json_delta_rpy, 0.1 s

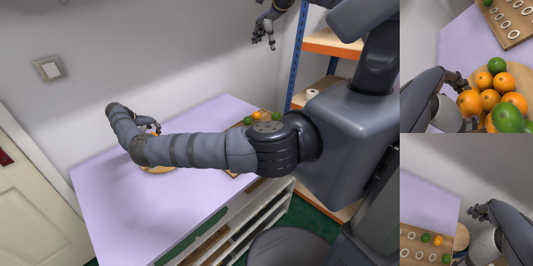R 500 -59 453, 0 0 -100, 100 0 0, 96, tips 15 -12 123, 21 106 124, 4 106 125, -13 107 122, -28 104 102. L 607 447 120, 0 -1 -100, -43 90 -1, 42, tips 15 -18 124, 24 -76 125, 7 -76 125, -10 -43 56, -22 -42 51. Base. Camera -197 464 706, 75 -23 -62, -38 -92 -11

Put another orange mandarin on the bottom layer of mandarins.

{"left": {"grip": 0.29}}
